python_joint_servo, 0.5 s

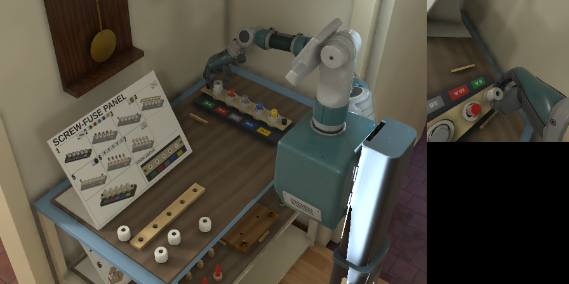R joints 71 57 -78 60 105 -51 -37, 654 -374 94, -1 1 -100, 85 52 0, 27, tips 15 24 124, 24 66 125, 6 66 125, -9 41 64, -21 39 58. Torso joints 680. Base. Camera -354 931 1309, 46 -58 -67, -79 -62 0
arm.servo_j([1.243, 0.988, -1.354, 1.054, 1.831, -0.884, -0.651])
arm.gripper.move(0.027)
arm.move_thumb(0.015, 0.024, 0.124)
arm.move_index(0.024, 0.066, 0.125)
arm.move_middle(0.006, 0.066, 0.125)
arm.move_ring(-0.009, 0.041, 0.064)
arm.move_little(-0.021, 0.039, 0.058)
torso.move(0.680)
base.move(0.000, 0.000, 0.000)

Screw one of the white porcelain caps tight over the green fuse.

arm.servo_j([1.298, 1.048, -1.489, 1.333, 1.175, -0.801, 0.519])
arm.gripper.move(0.011)
arm.move_thumb(0.019, 0.058, 0.112)
arm.move_index(0.021, 0.050, 0.120)
arm.move_middle(0.006, 0.051, 0.119)
arm.move_ring(-0.010, 0.040, 0.059)
arm.move_little(-0.021, 0.039, 0.054)
